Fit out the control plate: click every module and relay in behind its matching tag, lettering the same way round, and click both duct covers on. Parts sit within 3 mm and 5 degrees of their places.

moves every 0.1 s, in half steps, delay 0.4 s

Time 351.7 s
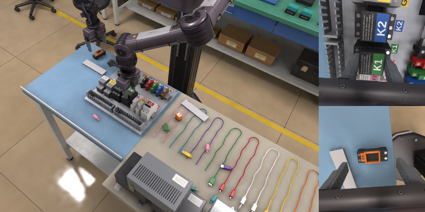C553 R426734531500600499566500575092e414619590 L475733446499600500558500582043e538625429

L504528501500500500500
L504530501
R500500498 L504530501
L504528501
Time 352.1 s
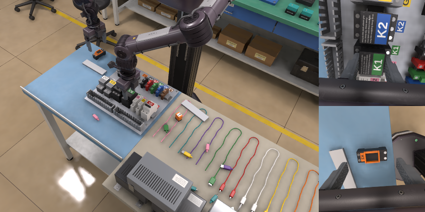C553 R426734532500600499566501575092e414619590 L475735447499600500558500582043e537627430

L504518501
L504506501
L504498501
L504494501
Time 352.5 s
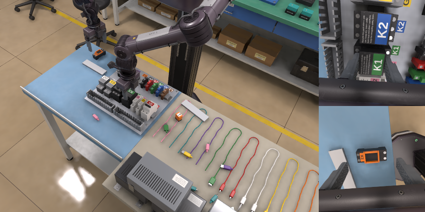C553 R426734532500600499566501575092e414619590 L475735446500600500558500582043e536627430

L504492503
hold
hold
hold
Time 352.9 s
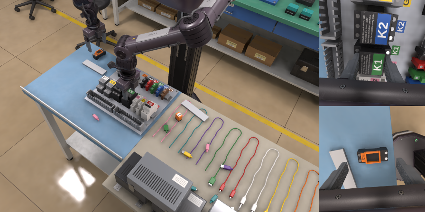C553 R425734531500600500566500575092e414619590 L475735446500600500558500582043e537627430

R506510501 L504494501500500500514
R508522501
R506536501
R504546501500500500500
R504544501
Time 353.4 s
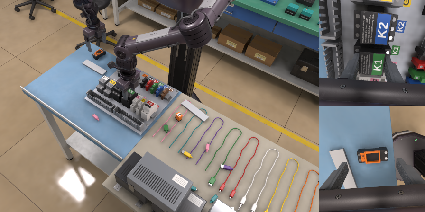C553 R425734531500600499566500575092e414619590 L475735446500600500558500582043e537627430

R502534500
R502520500
R502510500500500500460
R502504500500500500460
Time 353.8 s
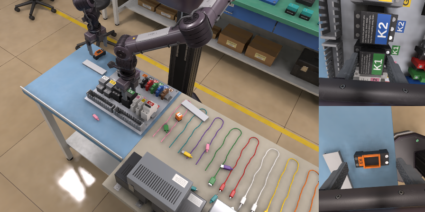C553 R426742531500600500566500575092e412621585 L475734447500600500558500582057e537626430

R502500500500500500460
R502498500500500500460
R502496500500500500460
R502496500500500502490
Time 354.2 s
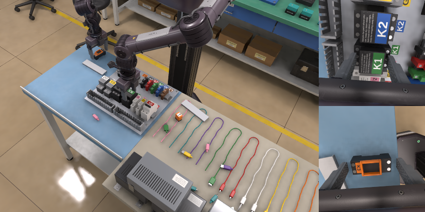C553 R426748531500600500566500575092e411624582 L475734446500600500558500582057e537626430

R502496500500500502490 L502496500
R504486501500500500490 L502488502
R504470501 L504474501500500500493
R504448499500496500500 L506454499500498500500
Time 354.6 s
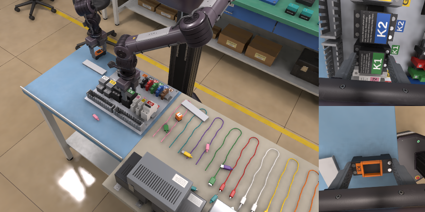C553 R426748531501600500566500575071e411624582 L475734446500600500558500582057e537626430

R507430493500488500500 L514442498500492500500
R518422477500468500500 L545450487500476500500
R530426462502446500500 L577468474500458500500e572482467
R538444454502432500500 L595488467500446500500e588490468
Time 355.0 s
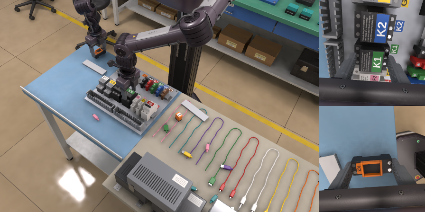C553 R426745531500600500566500575071e411623584 L475731446500600500558500582057e538625429

R539464450500428500500 L599504465500444500500
R538478452500428500500 L597512467500444500500
R540486456500428500500e481498432 L596512469500442500500
R542490456498428500500e486496427 L596512469500442500500
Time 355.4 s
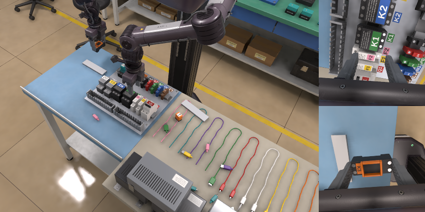C553 R430729527500600500546500589071e412619587 L484721444500600500542500591050e548619424

R543492458498428500500 L597512467500444500500
R545492459500428500500 L599514467500446500500
R545492459500426500500 L594518469500448500500
R545492459500428500500 L575528476500456498500
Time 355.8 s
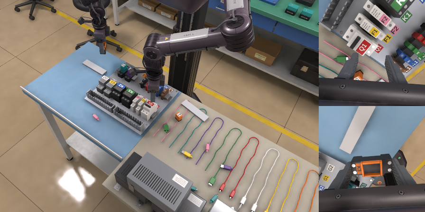C553 R438723515500600500491500600071e408619574 L506723436500600500498500600050e570620419

R545492461498428500500e506494424 L556536483500468498500
R545494463498428500500 L532534491500482500500e513510506
R546492465500428500500 L512524498
R548492467500428500500 L502512500500498500500
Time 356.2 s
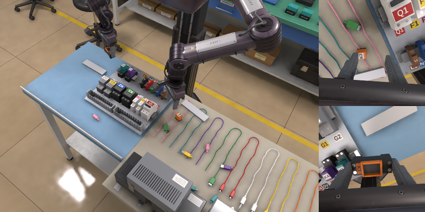C553 R448722506500600500438500579071e407619558 L527726428499600500457500590050e592622421

R548492467498428500500
R550492468498428500500
R550494470500428500500
R552498470500426500500 L500498502
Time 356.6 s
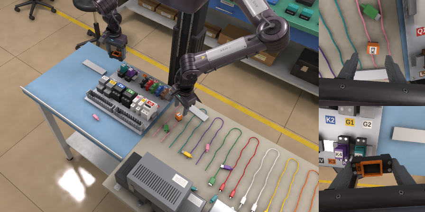C553 R458720497500600500406500534071e409617541 L535734426500600500443500582050e597624423

R553506470498426500500
R553520472498428500500
R551536476500432500500
R539552482500446500500
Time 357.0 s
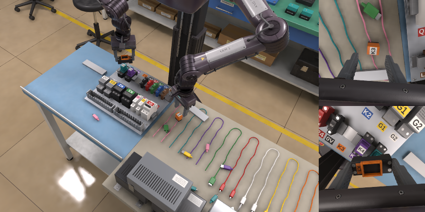C553 R469719489500600500402500478071e414617526 L535734426500600500442500582050e597624423

R526562488498464500500e534530465
R513552496498482500500
R504534503
R499516504
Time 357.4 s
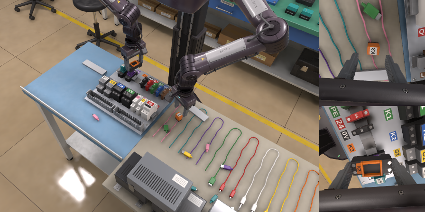C553 R480724483500600500429500430071e423619512 L535734426500600500443500582050e597624423

hold
hold
hold
hold
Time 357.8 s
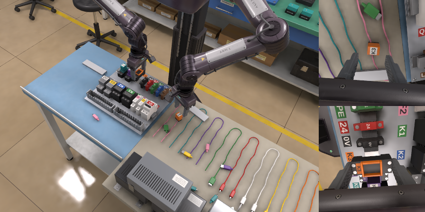C553 R484735481500600500442500418071e428624507 L535734425500600500443500582050e597624423

hold
R499498504 L497498506
hold
L497498504
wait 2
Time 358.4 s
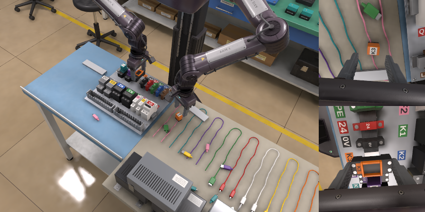C553 R484736481500600500442500419071e428625507 L535734426500600500443500582050e597624423

R497508504500498500500
R495520503
R497524504
R500522502
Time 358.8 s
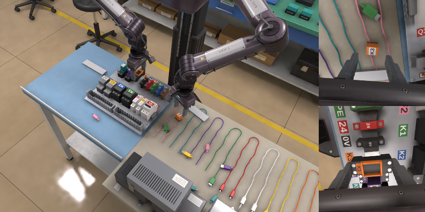C553 R484735481500600500442500419071e428625507 L534734426500600500443500582050e597624423

R500520502
R500520502
R500520502
R500518502
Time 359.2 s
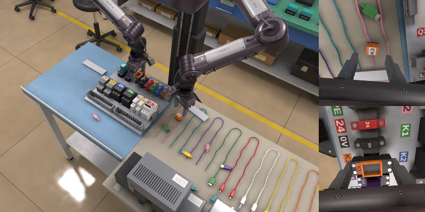C553 R484740481500600500443500418071e428627507 L534734426500600500443500582050e597624423

R498522502
R498528502
R498530502
R498530502
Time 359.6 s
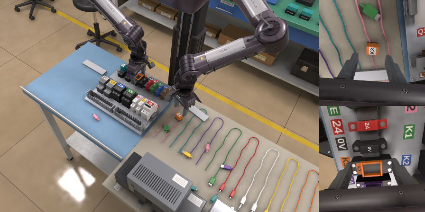C553 R484743481500600500443500418071e430630506 L534734426500600500443500582050e597624423

R497528504
R497526504
R497516504
R497504504
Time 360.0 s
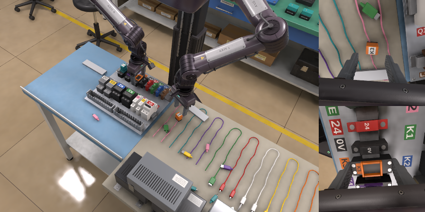C553 R484745481500600500443500418071e430630506 L535734426500600500443500582050e596624423

R497498504
R498494502
R498492502
hold
hold
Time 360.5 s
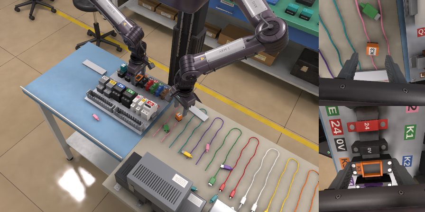C553 R484745481500600500443500418071e430631506 L534735426500600500443500582050e596624423

hold
R498492502500500500514 L499510504
L497524506498498500500
L497538504
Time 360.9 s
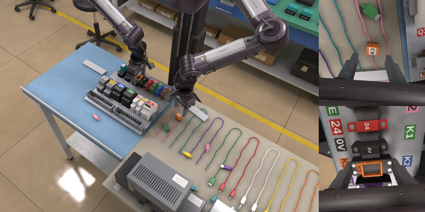C553 R484745481500600500443500418071e430631506 L534734426500600500443500582050e597624423

L499546504
L500542502
R499496504 L500534502
L500522502
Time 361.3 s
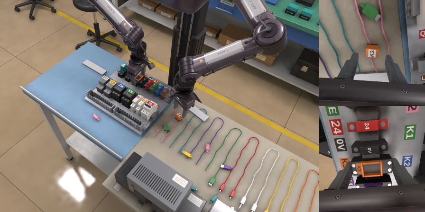C553 R484745481500600500443500418071e430630506 L534738426500600500442500581050e596625423

L500510502500500500460
L500502502500500500460
L500500502500500500460
hold
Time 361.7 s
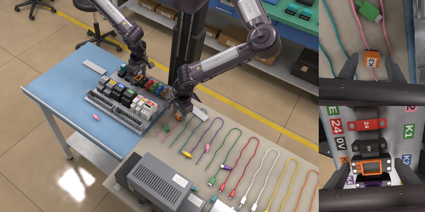C553 R484744481500600500443500418085e429630507 L534747426500600500442500581050e592630423

hold
L499498504500500500460
L499498504500500500471
hold
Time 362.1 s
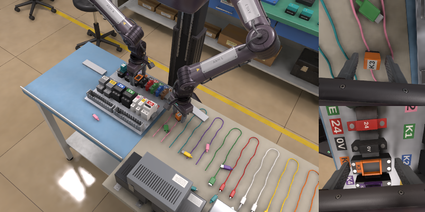C553 R484744481500600500443500418085e429630507 L534748426500600500442500581050e592631423

R500496502
R500486502
R499472504500502500472
R495450505500508500500
R489434508500516500500
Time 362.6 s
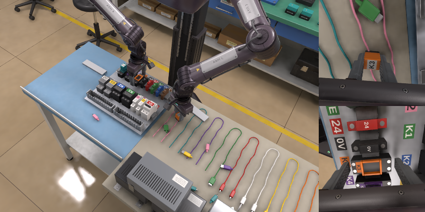C553 R484744481500600500443500418085e429630507 L534748426500600500442500581026e592631423

R471438514500538500500
R454450521500562500500 L500496502
R447470526500572500500 L500486502
R447488526500572500500e462496557 L498470502
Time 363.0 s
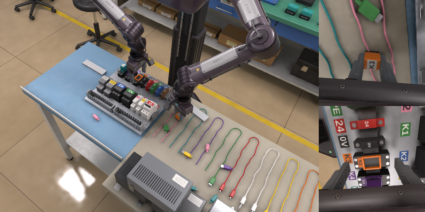C553 R483737481500600500441500420085e428626508 L534748426500600500442500581026e592631423

R449498526500572500500e467498555 L500450502
R447502526500574500500e470502558 L499432508500502500500
R449504526500572500500e474506559 L487418520500510500500
R449504526500572500500e476504559 L472416534500520500500
